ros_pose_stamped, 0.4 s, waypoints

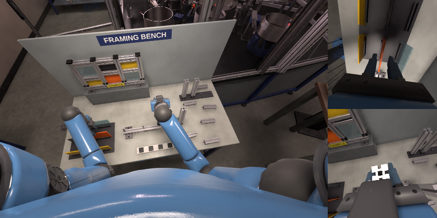R 537 26 262, 76 12 -64, 15 -99 0, 34. L 395 430 133, 0 -1 -100, 99 16 0, 32. Base. Camera 97 0 909, 50 -1 -86, -1 -100 0
right_pose: {position: {x: 0.5366, y: 0.0261, z: 0.2618}, orientation: {x: -0.904, y: -0.070, z: -0.421, w: 0.032}}
right_gripper: {position: 0.0342}
left_pose: {position: {x: 0.3948, y: 0.4297, z: 0.1332}, orientation: {x: 0.648, y: 0.761, z: -0.003, w: 0.001}}
left_gripper: {position: 0.0316}
base: {forward: 0.0000, left: 0.0000, turn_left: 0.000}

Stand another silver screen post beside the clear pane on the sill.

right_pose: {position: {x: 0.4826, y: 0.0286, z: 0.2378}, orientation: {x: -0.921, y: -0.074, z: -0.381, w: 0.029}}
right_gripper: {position: 0.0242}
left_pose: {position: {x: 0.3946, y: 0.4300, z: 0.1338}, orientation: {x: 0.652, y: 0.759, z: 0.000, w: 0.001}}
base: {forward: 0.0003, left: -0.0003, turn_left: 0.000}
